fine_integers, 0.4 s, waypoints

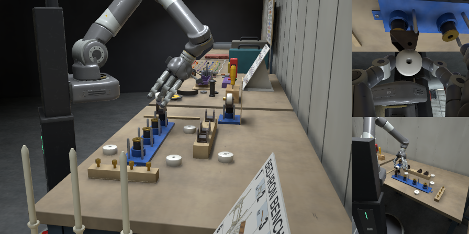R 304 -197 138, -51 22 -83, -51 -86 9, 42, tips 0 -37 175, 30 95 176, 0 29 177, -30 94 176. Base. Camera -207 -1558 443, 37 89 -26, 92 -39 -1
30351,-19667,13832,-28233,8159,8870,4244,0,-3674,17539,3034,9492,17607,0,2899,17736,-3034,9447,17618,0,0,0

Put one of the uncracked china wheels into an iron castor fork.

30855,-20002,11948,-26925,7603,11201,2756,0,-1565,16937,3034,9568,17614,0,-401,16439,-3034,9408,17635,22,-1,4
